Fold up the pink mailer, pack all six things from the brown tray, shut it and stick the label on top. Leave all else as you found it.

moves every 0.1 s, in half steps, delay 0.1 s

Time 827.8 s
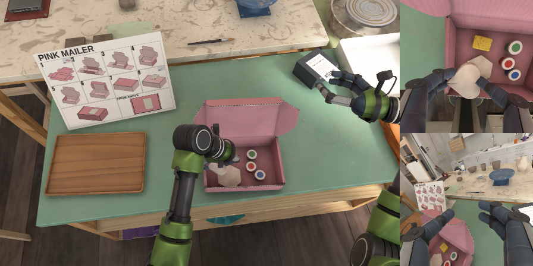C564 R575653360440530574580520556040t500471645i512528647m488528647e591674255 L508714327499600507600500504038t500524644i512475646m488462646e473676239

L519598494
L503572496
L496544497
L496530497t500479493i500520494m500523496
L498518498t500493498i500507498m500508499
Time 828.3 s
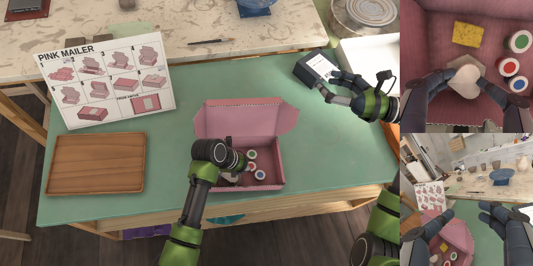C564 R574653360440530574580520556040t500471645i512528647m488528647e591674255 L516732325500600506600500504038t500524644i512475646m488462646e475676237

L498512498t500501500i500499500m500499500
Lt500502500i500498500m500498500
Lt500502500i500497500m500497500
Lt500503500i500496500m500496500
Lt500512501i500486500m500491501
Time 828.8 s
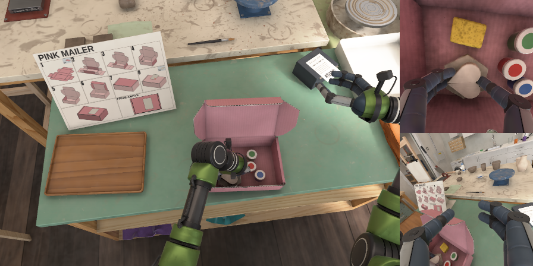C564 R575653360440530574580520556040t500471645i512528647m488528647e591674255 L516735325500600507600500504044t500528644i512473646m488460646e475676237

Lt500513501i500488500
Lt500509501i500491500m500497500
Li500497500m500503500
Lm500506500
L496498497m500507500
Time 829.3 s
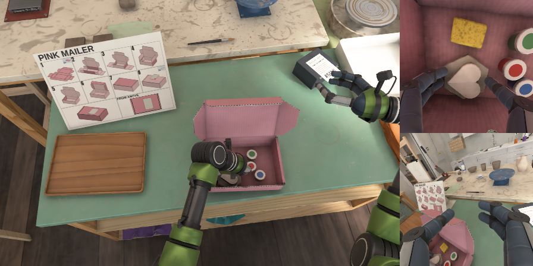C564 R575653360440530574580520556040t500471645i512528647m488528647e591674255 L515735325500600507600500504065t500540645i512461646m488454646e475676237

hold
hold
hold
R494516497485502490500m500499500 L501452494506500501500
R488534496470506480500t500506499i500495499m500495499 L499404492514500500500t500501500
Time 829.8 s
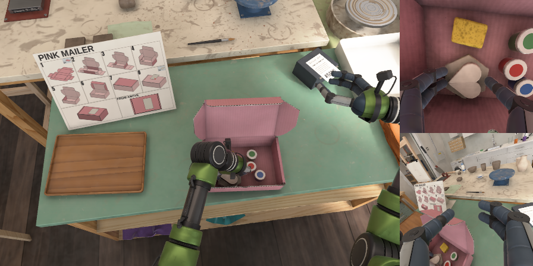C564 R575653360440530574580520556040t500471645i512528647m488528647e591674255 L515735325500600507600500504062t500540645i512461646m488460646e475676237

R486546496459508472500t500502500i500498500m500498500 L489376490530502500500
R484550496455508472500t500508498i500494498m500494498 L473378490542502500500t500496500i500504500m500504500
R484552496455508472500t500499500i500500501m500501500 L443392501549504498500t500488500i500512500m500512500
R486552498455508472500 L418404513547506498500t500488500i500512500m500512500
R486552498456508470500t500496501i500502501 L400414523543508496500t500497500i500502500m500502500
